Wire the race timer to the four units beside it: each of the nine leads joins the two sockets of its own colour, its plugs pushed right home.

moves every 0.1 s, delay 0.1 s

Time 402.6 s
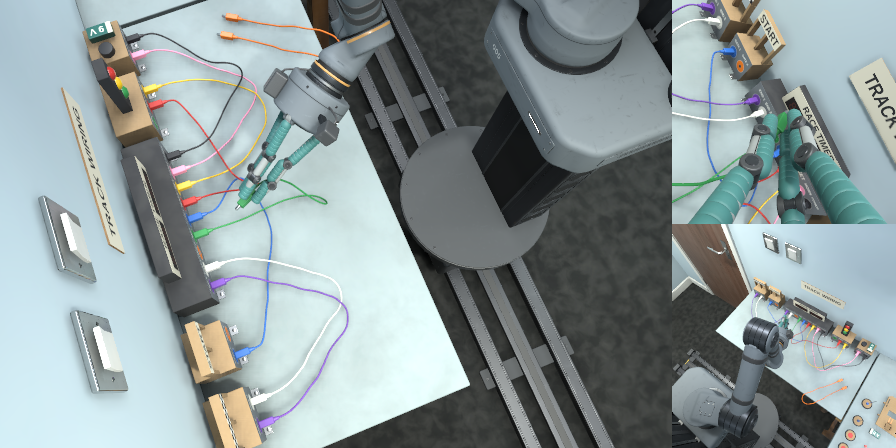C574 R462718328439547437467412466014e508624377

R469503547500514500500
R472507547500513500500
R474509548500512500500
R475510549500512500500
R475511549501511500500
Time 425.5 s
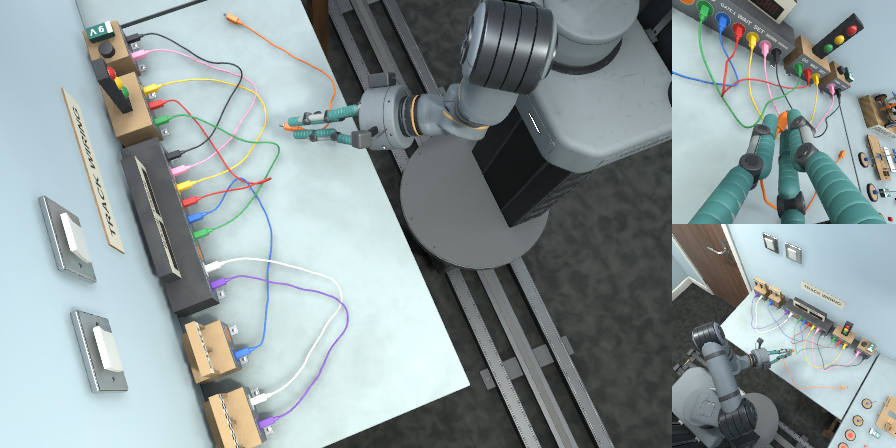C574 R486735353412547511454412506014e550642337

R518497449500489500500e525494478
R517497450500489500500e522496480
R511498449500488500500e513499481
R501501450500487500500e499501490
R479504460500487500500e475503499
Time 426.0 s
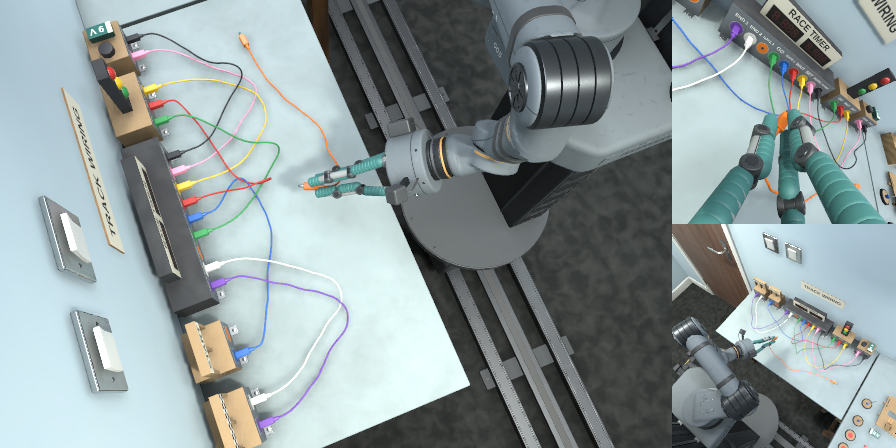C574 R492734326412547493453412495014e558640327

R461505473499486500500
R450507485499486500500
R447508491499487500500
R447511493499488500500
R449516494499488500500
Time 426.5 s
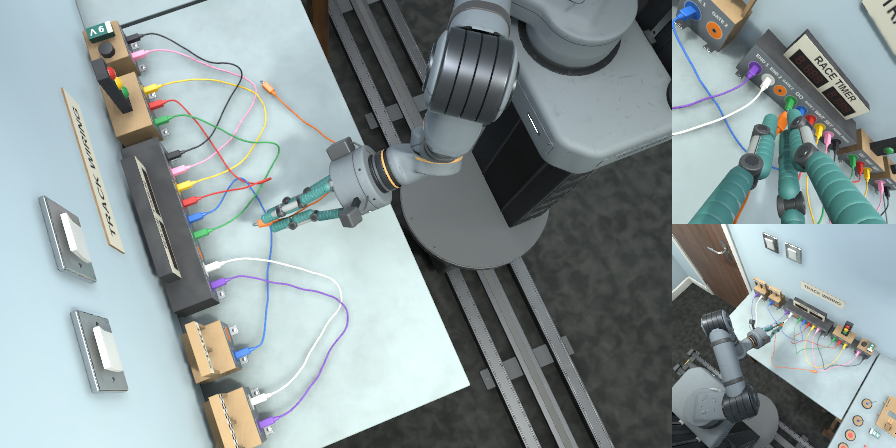C574 R468738316416547474456412486014e530645334

R457527494500490500500
R467536495500492499500
R478536495500495499500
R486530497
R494518499
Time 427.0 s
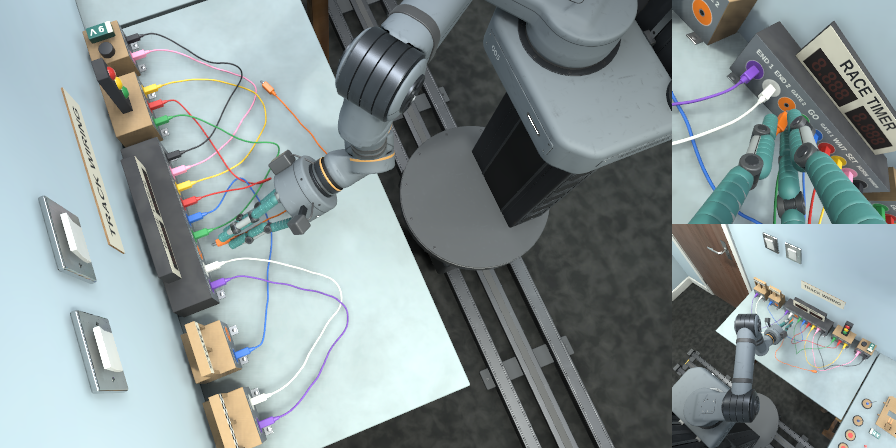C574 R452755313419547464457412481014e512660340

hold
R500501502500500500500
hold
R500500501
hold
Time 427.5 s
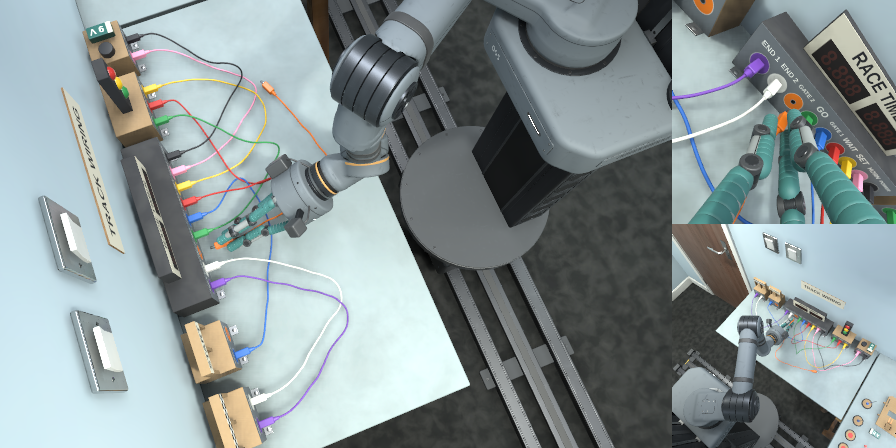C574 R451756313420547464457412480014e511662340

hold
hold
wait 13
R494500497
R489501494
R488501494
